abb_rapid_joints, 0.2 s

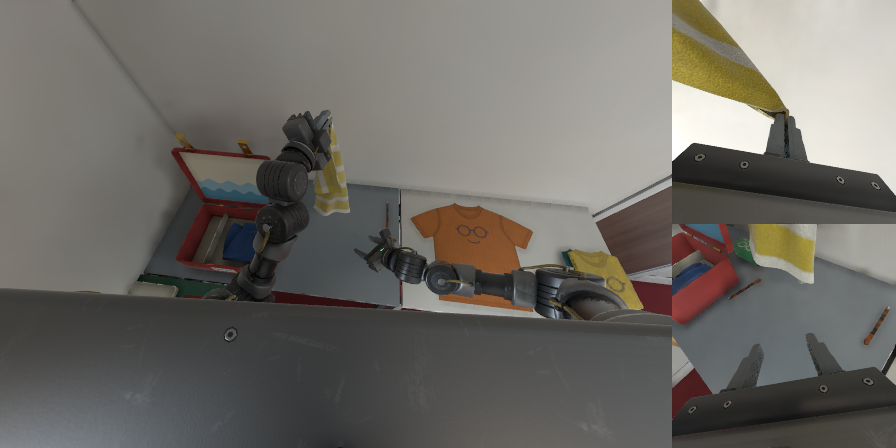R joints 31 37 -91 104 12 -36 43, 435 -81 138, 56 52 -65, 71 -70 6, 60. L joints 15 -4 -32 127 22 -53 102, 581 52 526, 95 -31 -4, 16 39 91, 3. Torso joints 944. Base. Head 3 61. Camera 116 3 862, 48 3 -88, 5 -100 0
T_ROB_R: MoveAbsJ [30.8,36.7,-91.1,104.4,12.2,-35.8,42.6], vmax, fine, tool0;
T_ROB_R: g_MoveTo 60.1;
T_ROB_L: MoveAbsJ [15.4,-3.9,-31.6,126.5,22.3,-52.9,102.2], vmax, fine, tool0;
T_ROB_L: g_MoveTo 2.7;
Set_torso [944.3];
Set_base [0.0,0.0,0.0];
Set_head [3.1,61.1];

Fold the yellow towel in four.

T_ROB_L: MoveAbsJ [15.5,-3.8,-31.6,126.5,22.1,-52.4,102.8], vmax, fine, tool0;
T_ROB_L: g_MoveTo 1.0;
